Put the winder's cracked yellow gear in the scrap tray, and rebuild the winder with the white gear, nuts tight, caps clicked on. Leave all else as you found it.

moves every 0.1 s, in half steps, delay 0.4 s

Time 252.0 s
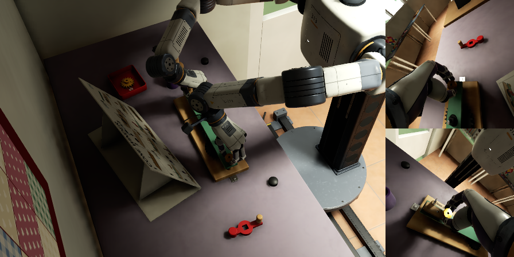C553 R487793508500600500593500537019t515528624i524563626m506561625r490543556l478542550e496735568 L514796445500600500422500563019t515472624i524437626m506438625r490457556l478459551e557706434

hold
hold
R500502500 L500504500
R500506500500502500500 L500508500500502500500
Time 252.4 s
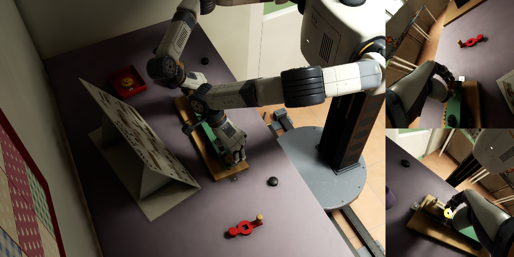C553 R487795508500600500593500537019t515528624i524563626m506561625r490543556l478542550e496736568 L514797445500600500422500563019t515472624i524437626m506438625r490457556l478459551e557706434

R500508500500520500500 L500506500500520500500e504508486
R500504500500542500500 L502504499500542500500e512516469
R500502500501568502500 L501502498500570500500
R500502500500588500500e498504576 L499502498500590500500e526490469
R500502500500598500500 L499502498500600500500e534498454
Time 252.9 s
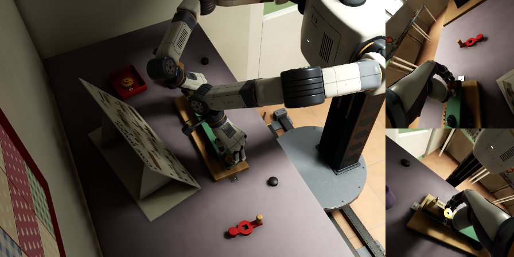C553 R487795508500600500593500535019t515528624i524562626m506561625r490543556l478542550e496737568 L514798445500600500424500565019t515472625i524437626m506439625r490457556l478459551e557707433

R500502500500592500500 L499502498500592500500e538518440
R500502500499558498500 L500502500500558500500
R500500500498522499500t505518495i498490496m500494497
Lt499481494m500506497
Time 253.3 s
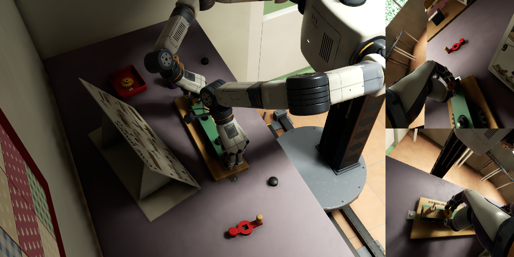C553 R487796508500600500599500484019t513528624i524562626m506561625r490543556l478542550e496737582 L514798445500600500468500595019t516472625i524438626m506439625r490457556l478459551e562707425

hold
Rt504514496i499493497m500495498 Lt500486496i499508497m500505498
Rt501505499i500497499m500498499 Lt501496499i500503499m500502499
R501502502t500499500i500501500m500501500 Lt501501500i500499500m500499500
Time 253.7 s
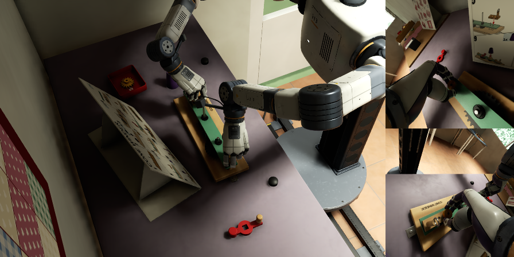C553 R487796508500600500588500452019t514528624i524562625m506561625r490543556l478542550e496737589 L514798444500600500502500600019t516472625i524437626m506439625r490457556l478459551e566708420

Rt500497500i500503500m500503500 Lt501503500i500497500m500497500
Rt500495500i500505500m500505500 Lt500505500i499495500m500495500
R500500500t501493500i500509500m500511500r500498504l500498504 Lt500507500i499491500m500491500r500502504l500500503
Rt501496500i500507500m500509500r500499504l500499503 Lt499503500i500493500r500501503l500501503
Rt501500500m500505500r500498507l501498505 Li500497500r500502506l501502506
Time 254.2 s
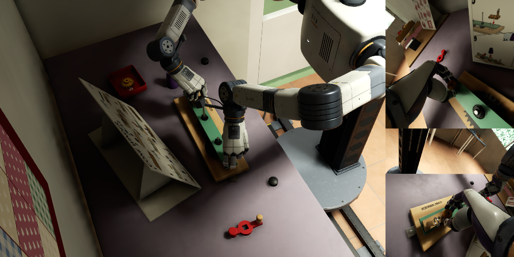C553 R487796508500600500588500452022t513526624i524563625m506562625r490543556l478542550e496737589 L514798444500600500502500600022t516474625i524436626m506437625r490457556l478459551e566708420

Rl501499502 Lr500501504l500501504
Rr500500503l500500502 Lt500499500l500500503
R500500500500496500500r500500502l500500502 L500500500500494500500r500500502l500500502
R501500502495466504500r500500502 L499498498500464500500r500500502
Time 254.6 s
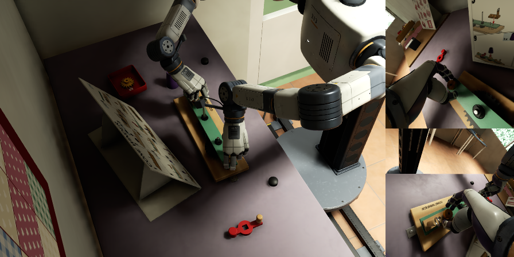C553 R487796508500600500588500452037t514520624i524571625m506572625r490542559l478541553e496737589 L514798445500600500502500600036t515479625i523428626m506429625r490459559l478459553e565709421

R499500502489432505500e494502458 L498498501500432500500r500500502
R497500503487414504500r500500502l500500502 L498500501500414500500r500500502l500500501
R497498503489414503500 L498500501500414500500r500500502
R499498502491432505500 L500500500502430499500
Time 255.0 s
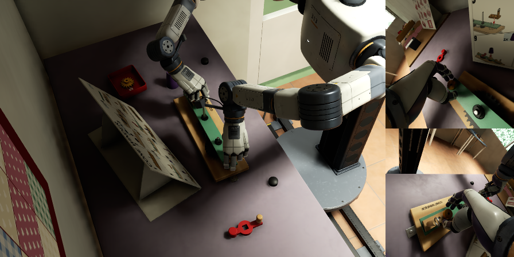C553 R487796508500600499589500455036t515522624i524572625m506572625r490541564l478540557e496737588 L514798444500600500497500600035t515478625i523428626m506428625r490460563l478460558e564709421

R500498500493450504500l501500501e500492471 L501500504501450498500e486498521
R501500502495460504500 L501500504499460498500l501501501e482444558
R499498502495460504500 L500498500500462500500e480424579
R499498502496470501500 L498496499501470502500e487446560
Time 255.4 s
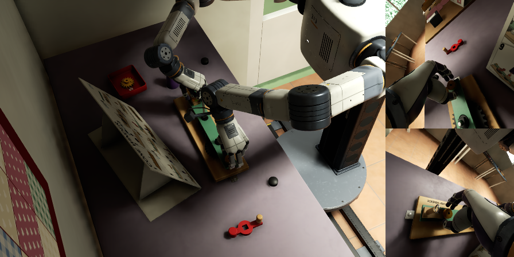C553 R487795508500599489599502516036t515522624i524572625m506572625r490541566l478540559e496738578 L514798445500600500438500578035t515478625i523428626m506428625r490460566l478460559e560715425

R500500500500486500500 L499498498500484500500
hold
hold
hold
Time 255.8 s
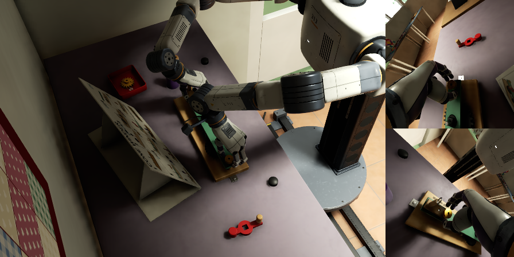C553 R487795508501599485591505541036t515522624i524572625m506572625r490541566l479540559e496737574 L514798445500600500420500561035t515478625i523428626m506428625r490460566l479461560e556704437

Rt500505500i500496500m500495500 Lt500494500i500506500m500505500
hold
Rt500505500i500496500m500495500 L500500500t500495500i500506500m500505500
Rt500504500i500496500m500495500 Lt500495500i500506500m500505500
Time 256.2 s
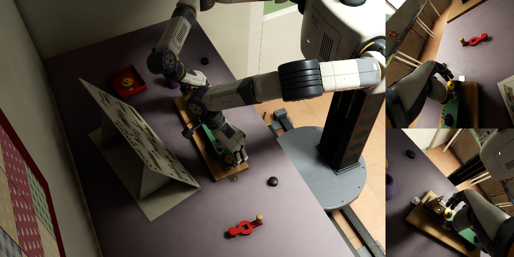C553 R487795508502599486590505544036t515522624i524572625m506572625r490541566l479540559e496737574 L514798444500600500418500557035t515478625i523428626m506428625r490460566l479461560e556704438

Rt500504500i500496500m500495500 L500500500500502500500t500500499i500506500m500505500
R500500500498502501500t500499500i500496500m500495500 Li500502500m500505500
R500500500498506501500t500499500i500495500m501500500 L500500500500506500500t500494498i500504498m500502499
R500500500500510500500t501507498i499498499m500498499r500500499 L498500501500510500500t501482496i499509497m500505497r500500498l500499498e504504493
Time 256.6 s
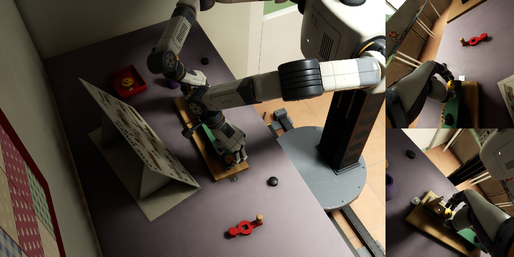C553 R487795508502599486590505544025t515527624i524567625m506566625r490541566l479540559e496737574 L514798445500600500418500557024t515473625i524435626m506434625r490460566l479461560e556704438

R500500500500524500500t502519495i498493498m500493497r500500497l500500498 L498500501500524500500t502472491i498513495m500509495r500500497l501500497e508510479
R500500500500542500500t502522494i498491497m499490496 L500500500500544500500t501478494i498512497m500508497r500500497l501500497e514514464
R502500499500572500500t502520494r500500497l501500497 L502500499500576500500t502480494m500509497r500500497l501500497e522510456
R504500501500598500500t503520494i498489497m500490496r500500497 L502500499500602500500r500500497e530510447
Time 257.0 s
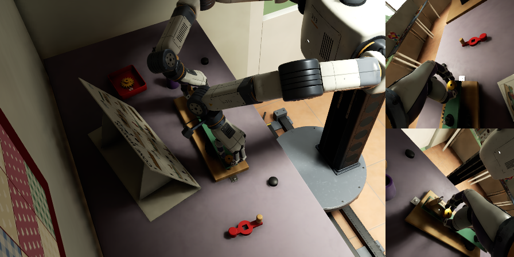C553 R487795508501599485592505540022t515527624i524564626m506564625r490541566l479540559e496737575 L514798445500600500421500561021t515472624i524437626m506437625r490460566l479461559e556704437

R504500501500612500500t503522492i498488496m500489495r500500497l501500498 L502500499500614500500t502478493i498512496m500509496r500500497l500500498e541512435
R504500499500616500500t504525491i498487496m500488495r500500497l500500498 L500502500500618500500t502475491i498513495m500510495r500500497l500500498e551524422
R502500499500614500500t505527489i498486495m500487494r500500497l500500498 L500500500501618502500t503472490i497515495m499511495l500500498
R502500499498614501500l500500498e524472578 L500500500501616502500t503471489i497515494r500499497l500499498
